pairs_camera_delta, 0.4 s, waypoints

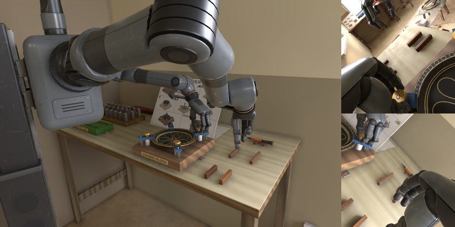R 233 93 769, 5 96 29, 41 -28 87, 44, tips 16 16 123, 26 77 124, 6 77 125, -13 40 66. L 130 69 1024, 4 95 30, -65 -20 74, 20, tips 19 -29 123, 25 -66 124, 6 -64 123, -13 -41 59. Base. Camera 469, -4 -95 -29

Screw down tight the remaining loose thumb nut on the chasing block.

R: position x=+0 y=+0 z=+0 thumb thumb_x=-1 thumb_y=-1 thumb_z=+0 index index_x=+0 index_y=+0 index_z=+0 middle middle_x=+0 middle_y=+0 middle_z=+0 ring ring_x=+0 ring_y=+1 ring_z=-1 | L: position x=+0 y=-1 z=-1 rotation rx=+0.4 ry=+8.4 rz=+2.7 grip=-15 thumb thumb_x=+2 thumb_y=-38 thumb_z=-18 index index_x=-2 index_y=+20 index_z=-7 middle middle_x=+0 middle_y=+16 middle_z=-8 ring ring_x=+0 ring_y=-1 ring_z=-1 | base forward=+0 left=+0 turn_left=+0.0
